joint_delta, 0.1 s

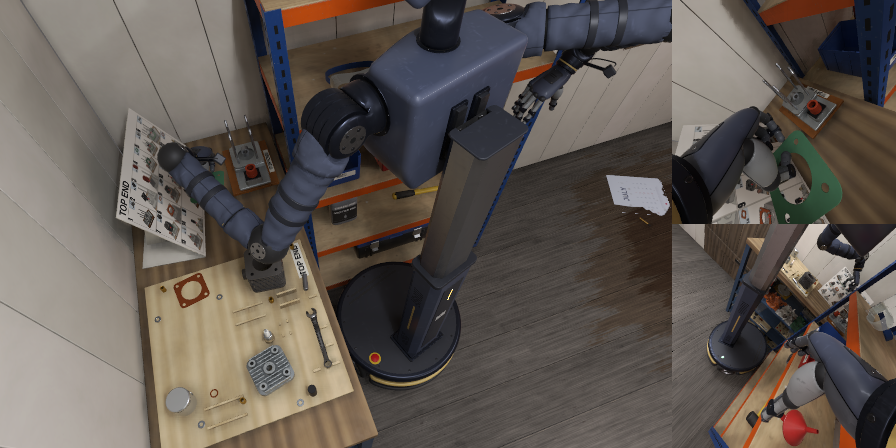R joints 72 143 -118 115 123 -70 -132, 17 -466 243, 0 0 -100, 13 99 0, 96, tips 15 -12 123, 21 106 124, 4 106 125, -13 107 122, -28 104 102. L joints 1 34 20 100 61 -85 -46, 454 407 198, 1 -1 -100, -78 62 -1, 8, tips 18 -30 107, 18 -62 108, 6 -45 63, -11 -43 56, -22 -42 50. Torso joints 933. Base. Camera -422 566 1135, 46 -31 -83, -60 -80 -4

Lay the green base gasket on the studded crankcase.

Rt500500500i500500500m500500500 L578486423470470507527492t500491495i502510494m500500500r500500500l500500500 B500500500
